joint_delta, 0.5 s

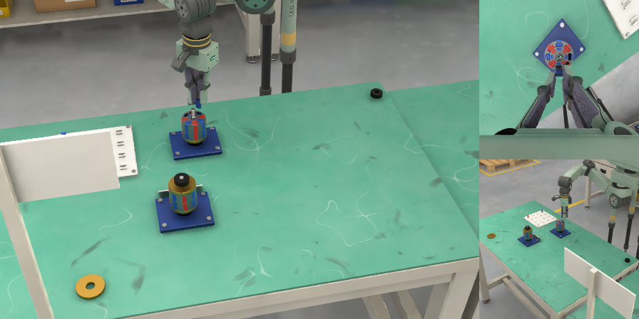R joints 99 109 -75 123 -67 91 72, 540 -208 136, 0 0 -100, -71 -70 0, 12. Torso joints 618. Base. Camera 1831 -388 1088, -73 16 -67, 21 98 0

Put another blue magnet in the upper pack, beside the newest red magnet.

R500492482510483487503495 B500500500
